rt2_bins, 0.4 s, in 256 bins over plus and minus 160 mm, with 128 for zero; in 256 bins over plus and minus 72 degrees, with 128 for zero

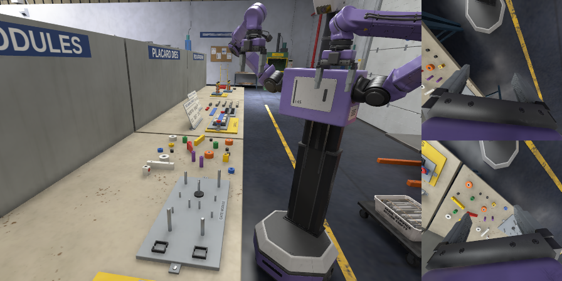R 385 -175 1273, 0 0 -100, 0 100 0, 94. L 324 149 1225, 0 0 -100, 0 100 0, 94. Base. Camera 1186 447 1307, -63 -69 -35, -74 67 2

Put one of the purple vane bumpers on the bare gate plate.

0 128 128 128 128 128 128 0 128 128 128 128 128 128 0 221 134 143
